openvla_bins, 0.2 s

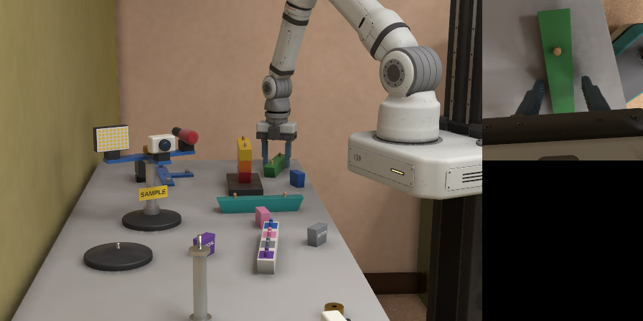R 103 7 2222, 0 97 22, 96 6 -26, 54. Base. Camera 533, 0 -97 -22

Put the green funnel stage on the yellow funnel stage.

128 130 129 128 128 127 33 128 128 128
